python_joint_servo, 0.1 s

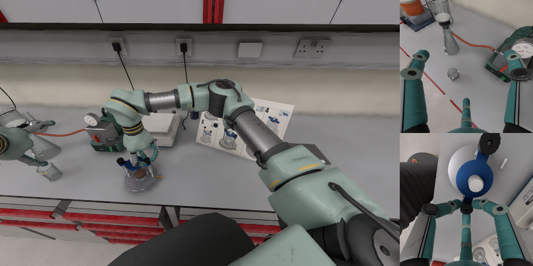R joints 98 9 -94 88 -116 106 -97, 492 22 134, 0 0 -100, 79 -61 0, 22, tips 0 -19 146, 16 11 147, -16 9 147. L joints 93 60 -85 114 -164 91 -15, 627 354 240, 79 19 -58, 48 -78 41, 142, tips 0 82 147, 71 -41 147, -71 -41 147. Torso joints 405. Base. Head -24 40. Camera 105 -33 552, 70 -31 -65, -41 -91 0
right.servo_j([1.708, 0.160, -1.635, 1.544, -2.032, 1.858, -1.693])
right.gripper.move(0.022)
right.move_thumb(0.000, -0.019, 0.146)
right.move_index(0.016, 0.011, 0.147)
right.move_middle(-0.016, 0.009, 0.147)
left.servo_j([1.625, 1.042, -1.481, 1.993, -2.860, 1.587, -0.264])
left.gripper.move(0.142)
left.move_thumb(0.000, 0.082, 0.147)
left.move_index(0.071, -0.041, 0.147)
left.move_middle(-0.071, -0.041, 0.147)
torso.move(0.405)
base.move(0.000, 0.000, 0.000)
head.move(-0.419, 0.697)

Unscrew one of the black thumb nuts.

right.servo_j([1.662, 0.163, -1.555, 1.547, -2.127, 1.952, -1.095])
right.gripper.move(0.026)
right.move_thumb(0.000, -0.022, 0.145)
right.move_index(0.019, 0.012, 0.145)
right.move_middle(-0.019, 0.010, 0.145)
left.servo_j([1.627, 1.041, -1.481, 1.994, -2.860, 1.588, -0.264])
